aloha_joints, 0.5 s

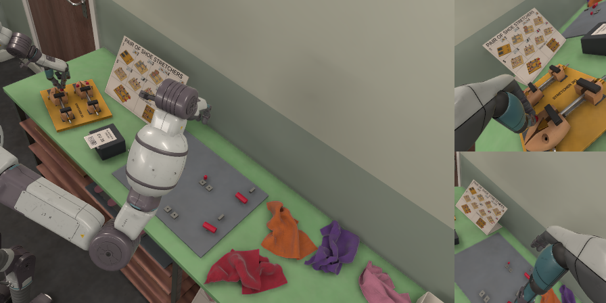R joints 30 67 47 108 75 -111 0, 465 -672 459, 0 0 -100, 100 0 0, 119, tips 21 -14 152, 30 130 154, 6 130 155. L joints 126 48 -130 107 -117 23 -143, 716 153 81, 3 -3 -100, -76 65 -5, 0, tips 20 -46 153, 26 -62 154, 9 -54 87. Torso joints 485. Base. Camera -273 -1065 1303, 64 22 -74, 45 -88 13
[2.193, 0.833, -2.267, 1.875, -2.041, 0.394, -2.489, 0.00, 0.020, -0.046, 0.153, 0.026, -0.062, 0.154, 0.009, -0.054, 0.087, 0.530, 1.167, 0.825, 1.882, 1.305, -1.931, 0.008, 1.00, 0.021, -0.014, 0.152, 0.030, 0.130, 0.154, 0.006, 0.130, 0.155, 0.485, 0.000, 0.000, 0.000]

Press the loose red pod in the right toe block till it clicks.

[2.142, 0.829, -2.246, 1.857, -2.098, 0.390, -2.457, 0.00, 0.023, -0.071, 0.144, 0.030, -0.044, 0.146, 0.009, -0.054, 0.083, 0.531, 1.171, 0.817, 1.878, 1.305, -1.925, 0.009, 1.00, 0.021, -0.014, 0.152, 0.030, 0.130, 0.154, 0.006, 0.130, 0.155, 0.484, 0.000, 0.000, 0.000]
